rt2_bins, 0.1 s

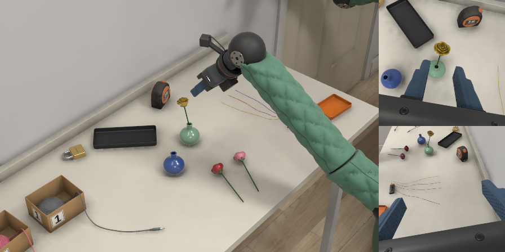R 680 -181 279, 60 64 -48, 77 -62 12, 110. L 925 247 191, 51 -37 -78, -66 -75 -8, 34. Camera 933 1573 1140, 1 -78 -63, -100 -1 -1

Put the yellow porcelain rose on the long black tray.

0 128 128 128 128 128 128 0 129 128 121 128 128 128 175
